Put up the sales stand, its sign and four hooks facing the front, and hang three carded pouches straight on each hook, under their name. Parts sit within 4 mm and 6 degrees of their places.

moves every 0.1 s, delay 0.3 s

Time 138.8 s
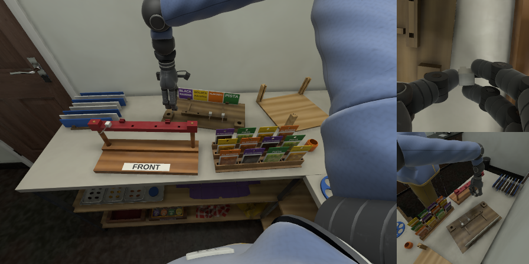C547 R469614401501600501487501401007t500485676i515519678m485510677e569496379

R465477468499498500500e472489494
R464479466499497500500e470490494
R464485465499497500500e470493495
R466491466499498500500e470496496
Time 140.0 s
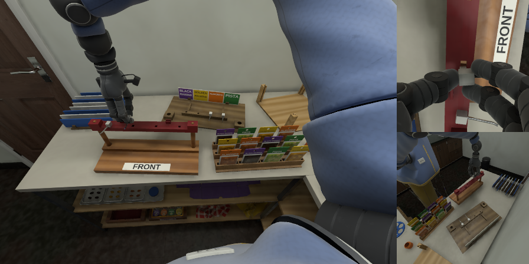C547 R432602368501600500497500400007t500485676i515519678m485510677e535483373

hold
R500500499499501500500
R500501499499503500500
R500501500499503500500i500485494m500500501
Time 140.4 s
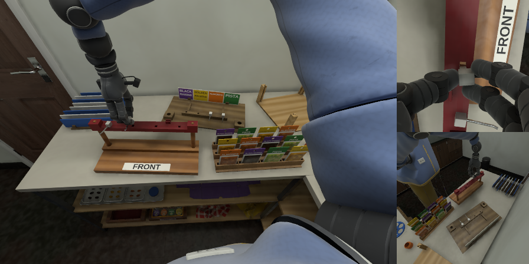C547 R432603368501600500497500400007t500485676i515519678m485510677e535484373

R500500499499503500500
R500500499498503500500
R500501499498503499500
R499501500499503499500
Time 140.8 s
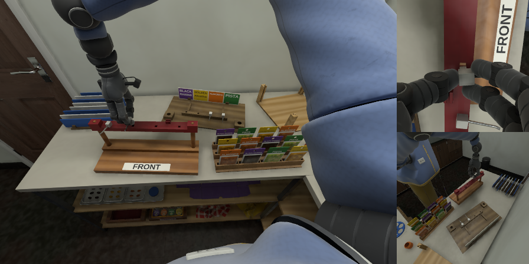C547 R432604368501600498494498400007t500485676i515519678m485510677e536485374

R499501499499502500500
R500502499499502500500
R500503499499502500500
R499505499
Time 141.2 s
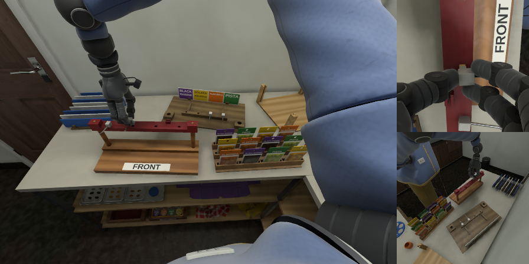C547 R433605368501600496489496401007t500485676i515519678m485510678e536487375

R499507498
R500509498e497505502
R500510499
R499506499
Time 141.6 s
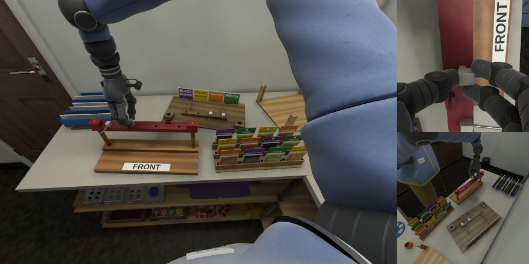C547 R433606368501600494487494401007t500485676i515519678m485510678e536489376

hold
Ri500486494m500500499
hold
Rt500507497i500489496
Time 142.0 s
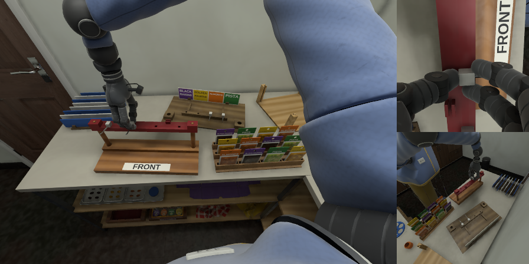C547 R433610368501600494487495401006t500486676i515519678m485510678e535490376

Rt500502499i500496499m500500501
Rt500499500i500500501m500501501
Rt500498500i500502500m500502500
Rt500496500i500503500m500504500
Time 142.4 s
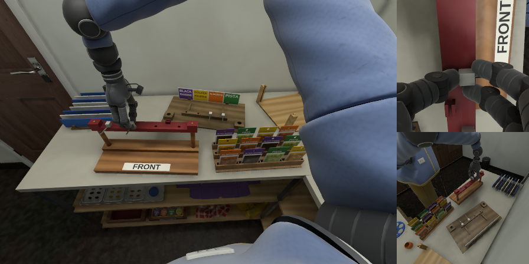C547 R433610368501600495487495401007t500486676i515519678m485510677e535490376

Rt500495500i500504499m500505500
Rt500487501i500509499m500517500
Rt500485502i500510500m500518501
Rt500485502i500510500m500518501
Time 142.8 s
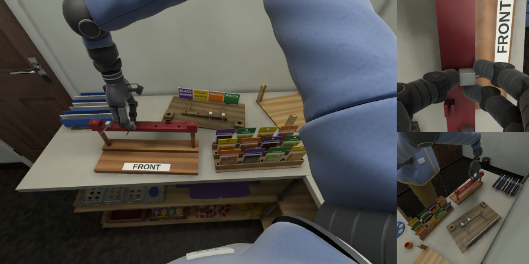C547 R433610368501600495487495401009t500485675i515522679m485511677e535490376

Rt500488502i500501500m500506501
R500499499t500491502i500495500m500499500
R499491499t500499501m500495500
R500481499t500505500
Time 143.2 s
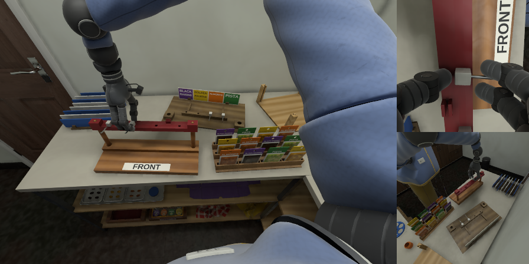C547 R433610368501600495487495401034t500474675i515531678m485528678e535490377

R505477502t500506499
R512480507501501500500
R523487515t500502500e524493499
R533494522501501500500e532496500
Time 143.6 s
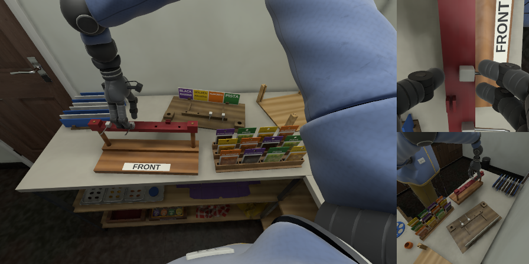C547 R433607368501600494487494401037t500468677i515527678m485527678e536488375

R540501527501501500500t500501500e537502502
R542507528501501500500e539507504
R542510528501501500500e537509504
R541512527502501500500e536510503
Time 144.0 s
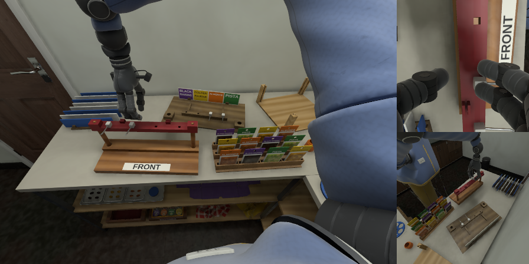C547 R443601375501600496486496401032t500472677i515526678m485526678e547485375

R541515527e535512503
R541516527e534513502
R542517526501501499500e533514501
R542517526e533514500
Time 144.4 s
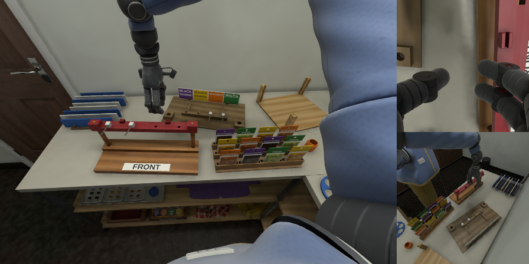C547 R461606388500600497484497401031t500472677i515526678m485526678e564487375

R540517526502501500500e532514500
R540517526e531514499
R541517526e530514498
R542517526501501500500e528516498
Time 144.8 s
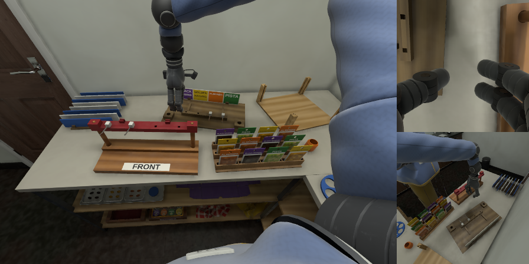C547 R480613400500600498483498401031t500472677i515526678m485526678e580493375

R541517525e528515497
R540518524502501500500e525515497
R534520521
R527522516502501499500
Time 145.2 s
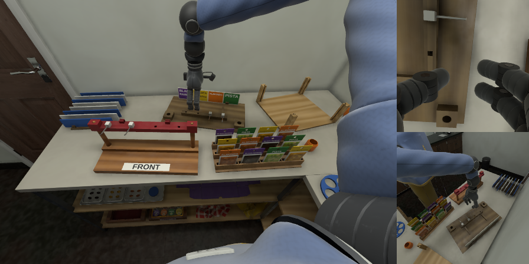C547 R499622412500600499482499402031t500472677i515526678m485526678e593499374

R515521509
R505517502e504518505
R500510499501501500500e504515504
hold
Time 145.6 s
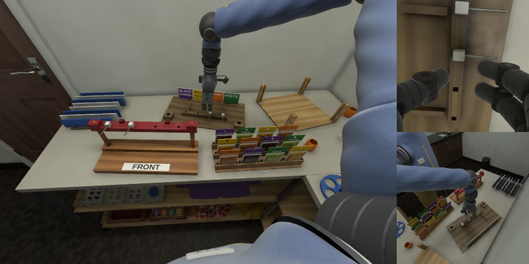C547 R514631422500600500481500402031t500472677i515526678m485526678e603505373

hold
hold
R500506498
R500515498500499500500
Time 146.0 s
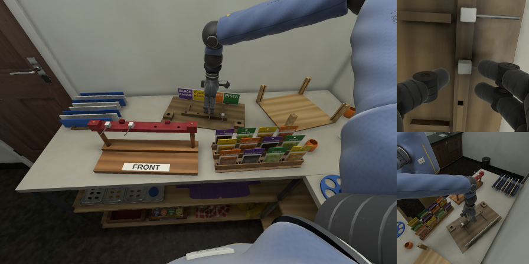C547 R515637423500600501480501402031t500472677i515526678m485526678e604510374

R500518499
R500514499
R500507498
R500501498
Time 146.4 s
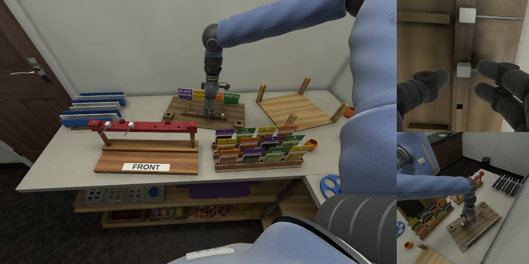C547 R516641422500600501480501402031t500472677i515526678m485526678e604512375

hold
hold
Rt500505500i500495500m500495500
hold
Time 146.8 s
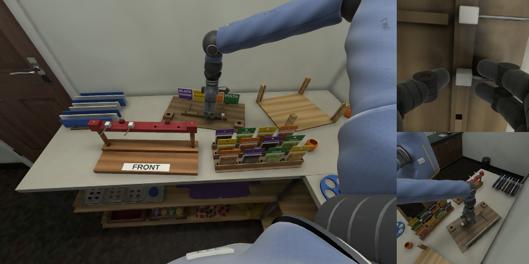C547 R516645422500600501481501402031t500472677i515526678m485526678e604514376

Rt500505500i500495500
Rt500505500i500495500m500495500
Rt500505500i500495500m500495500
Rt500505500i500495500
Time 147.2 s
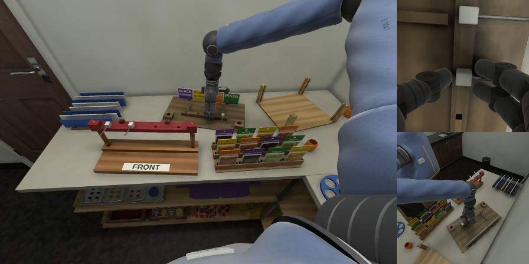C547 R516645422500600501481501402023t500477677i515523678m485522678e604514376

Rt500505500i500495500m500495500
Rt500499500i500499500m500495500
Rt500499500m500495500
Rt500505498i500496498m500498499
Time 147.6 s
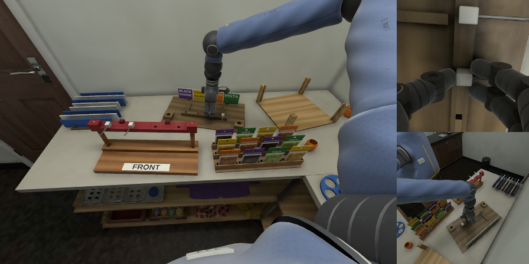C547 R516645422500600501481501402014t500481677i515518678m485517678e604514376

Rt500511496i500493497m500497498
Rt500511496m500497498
R499494499i500493498m500496498
R499485499t500508497
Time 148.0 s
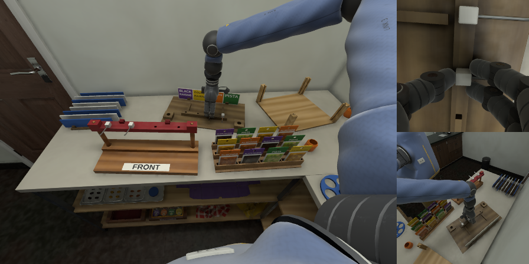C547 R516645422500600501481501402012t500481677i515517678m485515678e604514376

R498478498
R496476496500499500500t500508497i500492497e500488496
R491476491500498500500
R484474484500498499500i500491497m500496499
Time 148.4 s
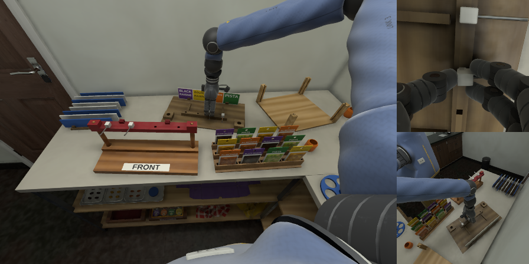C547 R516641422500600501481501402010t500483676i515518678m485514677e604513375

R477473477500498499500t500508497
R470473472499498500500i500490497
R468474470499498500500t500509497e482485501
R467473469499498500500t500510496i500489496m500496498e480482500
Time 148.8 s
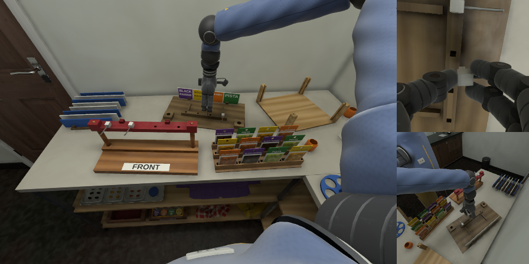C547 R511630418500600501483501401009t500484676i515517678m485513677e603507373

R466472469499498500500
R468473469499498500500t500511496i500488495
R467473470499498500500i500487495m500497499
R467473470499498500500e478484499
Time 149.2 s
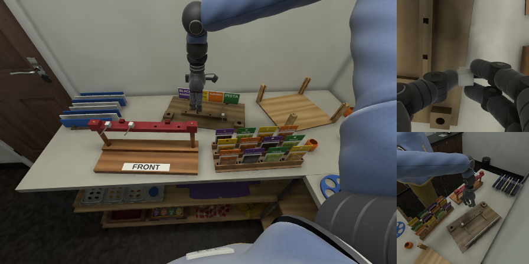C547 R497619405500600501486501401008t500484676i515518678m485512677e596499373

R467474469499498500500e477483498
R467474468499498500500e476484498
R467477467500498500500e475487499
R466479466500497500500e473488499
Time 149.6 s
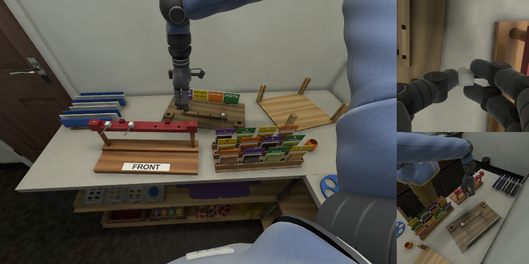C547 R482608392500600500489500401008t500485676i515518678m485512676e586491373

R466484467499497500500e472491500
R467490468499498500500e472494501
R471498472499498501500e475499503
R478506478499497501500e481505505
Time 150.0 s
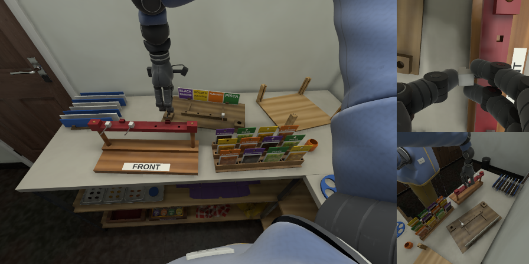C547 R468598378500600501493501400008t500485676i515518678m485512676e574484372

R486512485e486509506
R494515493499499500500e493511506
R498511498
R500505499
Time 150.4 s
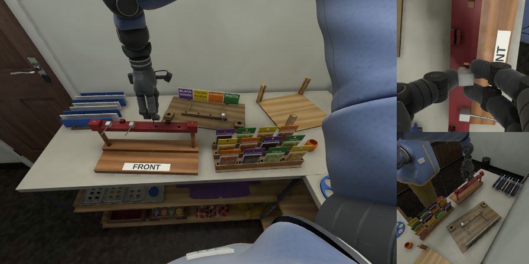C547 R457599368500600500496500400008t500485676i515518678m485512676e562482373

hold
hold
hold
R499499499500501500500t500510496i500486495m500498500
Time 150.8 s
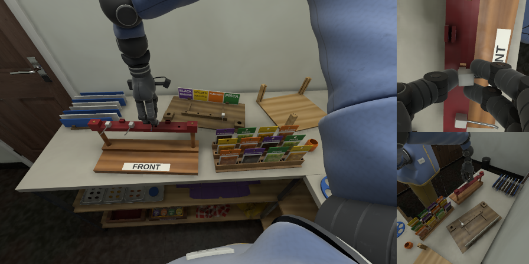C547 R456603367500600499497499400008t500485676i515518678m485512676e559485374

R499501499499502499500
R499501499499503499500
R499501499499503499500
R500501498499503499500
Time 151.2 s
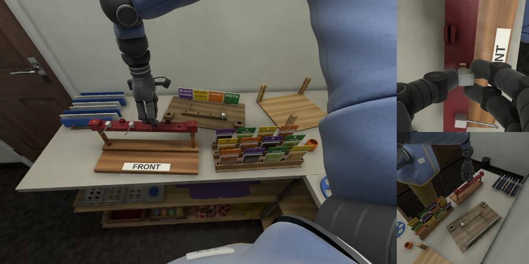C547 R456603367500600498496498400008t500485676i515518678m485512677e560485375

R500501498498503498500
R499502499
R499504499499502499500
R499505499
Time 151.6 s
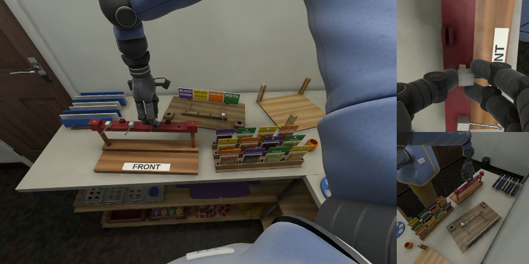C547 R456604367501600496491496400008t500485676i515518678m485512677e559486375

R499507499
R499509498
R499510498
R499507498
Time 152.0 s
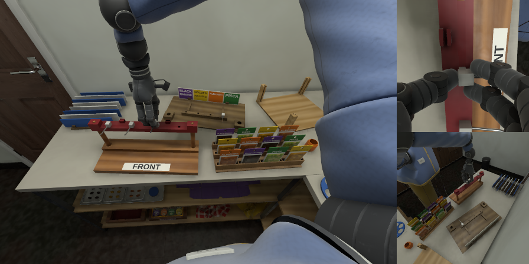C547 R456607367503600494489495401008t500485676i515518678m485512677e557488376

hold
hold
Rt500505498i500493497m500499499
Rt500501500i500499500m500499500
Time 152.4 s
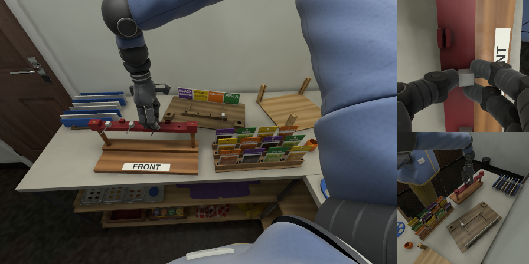C547 R456610367503600495489495401007t500485676i515518678m485512677e556490377

Rt500498500i500501500m500502500
Rt500497500i500502500m500503500
Rt500495500i500503500m500504500
Rt500490501i500507500m500511501
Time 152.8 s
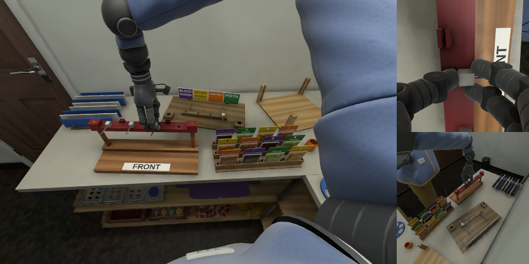C547 R456610367503600495489495401009t500485676i515519679m485512677e556490377

Rt500486502i500509499m500515501
Rt500486502i500506499m500515501
Rt500488502m500507500
Rt500489502i500499500m500501500
